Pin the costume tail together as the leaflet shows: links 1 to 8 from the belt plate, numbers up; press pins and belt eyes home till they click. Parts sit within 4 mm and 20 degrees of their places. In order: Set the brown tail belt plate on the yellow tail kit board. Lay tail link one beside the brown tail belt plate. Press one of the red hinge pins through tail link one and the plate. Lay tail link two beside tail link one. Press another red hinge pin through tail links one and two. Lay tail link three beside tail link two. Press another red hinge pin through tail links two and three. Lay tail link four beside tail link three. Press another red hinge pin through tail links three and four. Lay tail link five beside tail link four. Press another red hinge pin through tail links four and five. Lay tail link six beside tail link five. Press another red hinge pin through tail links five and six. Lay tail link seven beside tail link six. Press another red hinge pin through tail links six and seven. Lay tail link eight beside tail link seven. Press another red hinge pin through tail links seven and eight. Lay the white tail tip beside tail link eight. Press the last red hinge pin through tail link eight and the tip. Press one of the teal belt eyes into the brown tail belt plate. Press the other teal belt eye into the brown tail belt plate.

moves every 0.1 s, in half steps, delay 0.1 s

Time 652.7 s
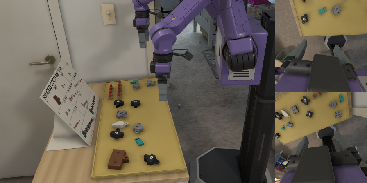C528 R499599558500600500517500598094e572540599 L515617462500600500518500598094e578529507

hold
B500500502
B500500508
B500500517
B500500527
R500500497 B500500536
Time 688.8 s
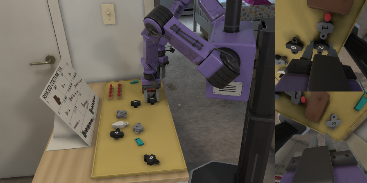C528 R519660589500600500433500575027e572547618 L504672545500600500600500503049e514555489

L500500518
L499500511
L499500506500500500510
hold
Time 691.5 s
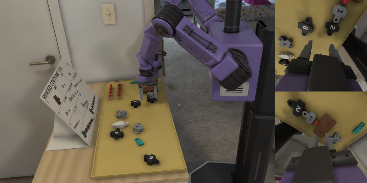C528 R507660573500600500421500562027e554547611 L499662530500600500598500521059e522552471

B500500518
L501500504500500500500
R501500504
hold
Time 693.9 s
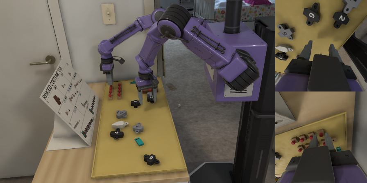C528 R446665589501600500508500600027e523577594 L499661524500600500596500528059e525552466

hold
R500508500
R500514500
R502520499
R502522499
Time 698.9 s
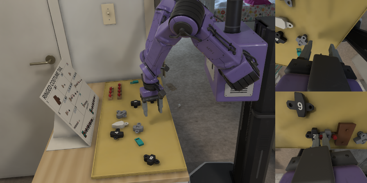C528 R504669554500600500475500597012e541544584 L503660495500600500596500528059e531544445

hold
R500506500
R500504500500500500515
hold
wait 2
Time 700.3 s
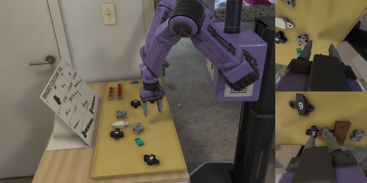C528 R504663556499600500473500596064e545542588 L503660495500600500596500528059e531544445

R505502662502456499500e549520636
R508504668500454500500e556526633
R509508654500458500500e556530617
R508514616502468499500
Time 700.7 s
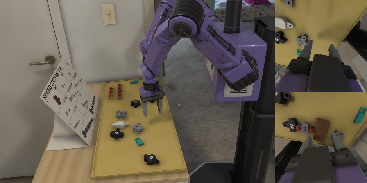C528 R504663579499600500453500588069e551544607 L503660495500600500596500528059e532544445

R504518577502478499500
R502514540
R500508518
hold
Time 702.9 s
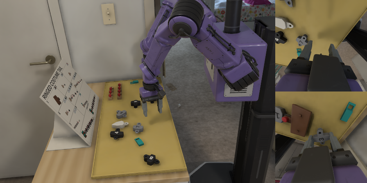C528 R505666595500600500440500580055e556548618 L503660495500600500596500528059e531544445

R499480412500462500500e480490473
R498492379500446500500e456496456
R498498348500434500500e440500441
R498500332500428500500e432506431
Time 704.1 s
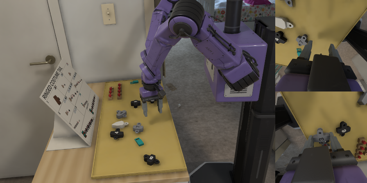C528 R505663535500600501400500501055e535552589 L503660495500600500596500528059e532544445

R498530486e483518483
R499516496
hold
hold
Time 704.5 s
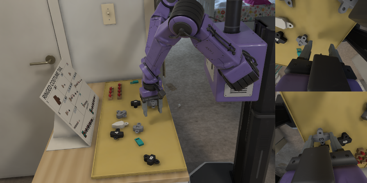C528 R505668530500600500400500494055e531556585 L503660495500600500596500528059e532544445

hold
R500510500
R502520499
R501524502
R499520506
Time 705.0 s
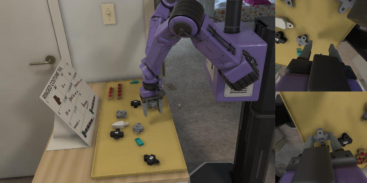C528 R505670530500600500400500494055e531556585 L503660495500600500596500528059e532544445

R499512514
R499506524
R499502530
R498502533
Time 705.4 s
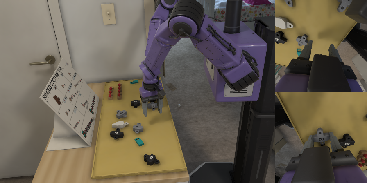C528 R505672531500600500400500494055e530557585 L503660495500600500596500528059e532544445

R499502527500502500500
R499502521
hold
R499502506500500500510
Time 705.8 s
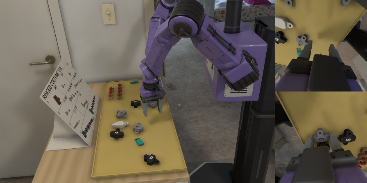C528 R505672536500600500400500495055e531557588 L503660495500600500596500528059e531544445

R500502503
hold
hold
R500496500 L500500500500498500511
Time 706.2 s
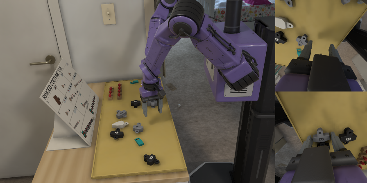C528 R504672536500600500400500495065e531557588 L503660495500600500596500528059e531544445

R500484500 L497500497500494500500
R500468500 L492500496500486500500
R498452501 L481500490500464500500
R497444505500504500500 L467500486500438500500
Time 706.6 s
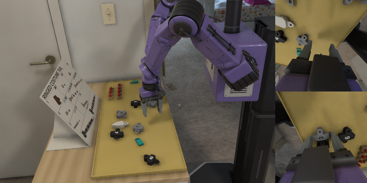C528 R504670536500600500400500495065e532556589 L503660495500600500595500532070e532544445

R483454520500518500500 L452502477500410500500
R465472539500536500462e515490527 L441502473498390501500
R438488570500564500500e510498531 L433504470498378501500
R418496595500588500500e507504533 L430504470498372501500
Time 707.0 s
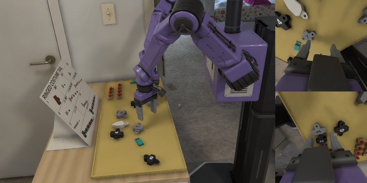C528 R501663540500600500400500506041e535552592 L496661492500600500570500572070e532543449

R401500616500606500500 L430504470500372500500
R394500625500616500500 L432504468500372500500e490510535
R389500629500620500500 L432504468500372500500e488512536
R386500632502622499500 L431504467498370501500e487516537
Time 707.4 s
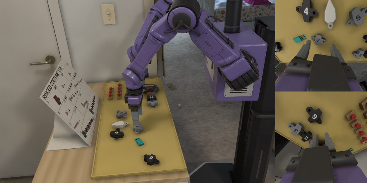C528 R486663557500600499418500558027e536553597 L485661487501600500507500600070e531543455

R386500632500622500500 L431504467498370501500
R387500630501618502500 L429504468498370501500
R398504619501608502500 L430502470500372503500
R414506603501592502500 L433504470501374502500
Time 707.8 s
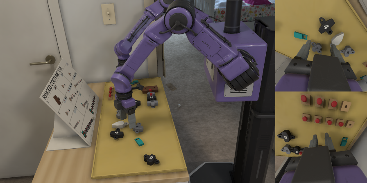C528 R469663577500600500471501596027e534558599 L474662482501600500441501580070e529546461

R437512574501568502500 L439506470501384502500
R460514546501544502500 L447512474500400500500
R480512522 L461516481498426501500
L475516489498452501500
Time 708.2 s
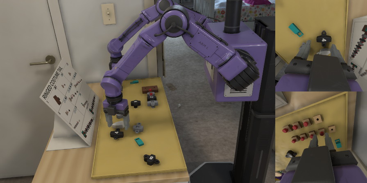C528 R459664589500600500506500600027e529564598 L465663478501600500407500536070e526551467

L488512495
hold
hold
hold
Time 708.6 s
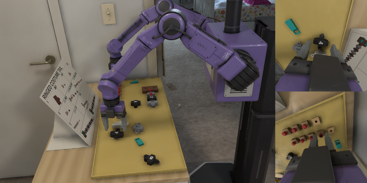C528 R458665590500600500510500600027e529565598 L462665476500600500401500516070e524554469

R500506500
R502514499
R502520499
R502522499
R500516500
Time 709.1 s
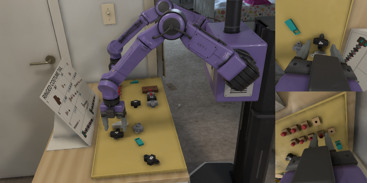C528 R458667590500600500510500600027e528566598 L462665476500600500401500516070e524554469

R500510500500500500473
hold
hold
hold
R500498500
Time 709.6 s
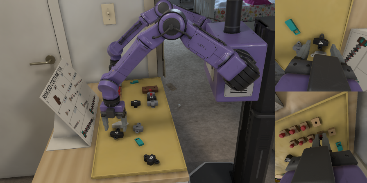C528 R458669589500600500510500600012e528567598 L462665476500600500401500516070e524554469

R500484500
R500466500
R500442500
R502430499e520468509
R506440495
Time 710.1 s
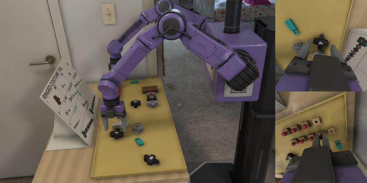C528 R458665590500600500510500600012e529565598 L462665476500600500401500516070e524554469

R515460487499496498500
R536482465499490498500
R558494439500482500500
R588498409500474500500
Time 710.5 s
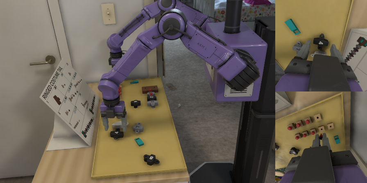C528 R460657588500600500508500600012e532560599 L462665476500600500401500516070e524554469

R608498389500468500500
R622498378500464500500
R625498372500464497500e539444460
R627500371500462497500
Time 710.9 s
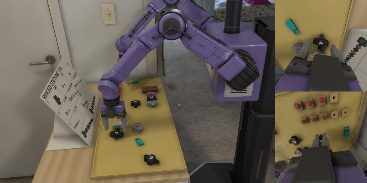C528 R475657572499600500493500600012e538550595 L462665476500600500401500516070e524554469

R625502372500464497500
R617506381499464498500
R603512396499470498500
R575518424499478498500
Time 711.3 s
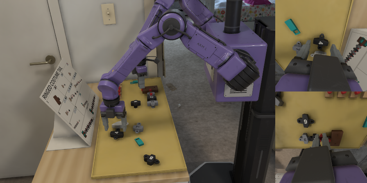C528 R491657555500600501476499597012e543543586 L462665476500600500401500516070e524554469

R548522452499486498500
R525518477
hold
hold
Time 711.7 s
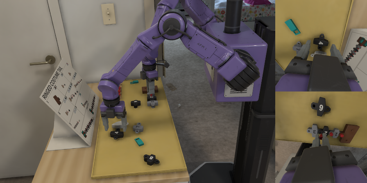C528 R504660543500600500464500593012e544541580 L462665476500600500401500516070e524554469

hold
hold
hold
R497506500 L500510500
R497512500 L500520500
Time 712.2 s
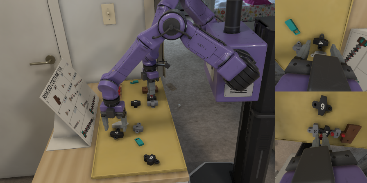C528 R504661543500600500464500593012e544542580 L462665476500600500401500516070e524554469

R497522500 L502530499
R497528500 L502532499
R500534500 L502530499
R500536500 L500524500
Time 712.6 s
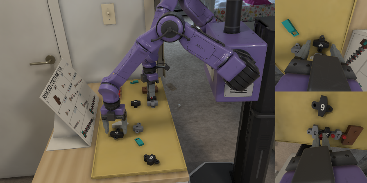C528 R504664543500600500464500593012e542543579 L462669476500600500401500516070e523556469

R500534500 L500516500
R500532500 L500512500
R500522500
hold
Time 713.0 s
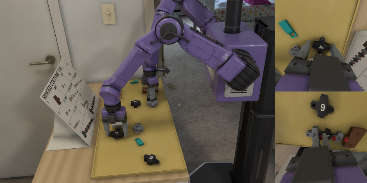C528 R504668543500600500464500593012e540545577 L462672476500600500401500516070e521558469

hold
L498500501
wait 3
R500506500
R500504500500498500515 L498500501500500500474
hold
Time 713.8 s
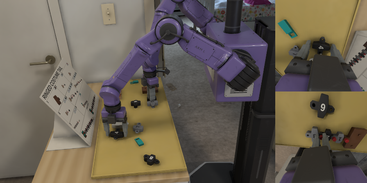C528 R504669543500600500464500593012e539546576 L462672476500600500401500516070e521558469

R500500500
hold
L502498499
R500486500 L502482499
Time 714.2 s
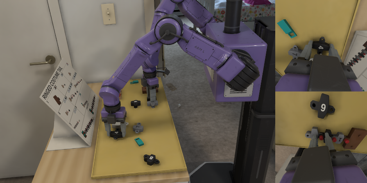C528 R504669543500600500463500593027e539546576 L462672476500600500401500516057e521558469

R500472500e511488517 L500462500
R495464504500502500500 L500440500
R488464510500504500500 L503430503502506499500
R459474526500508500500 L512442511502522499500
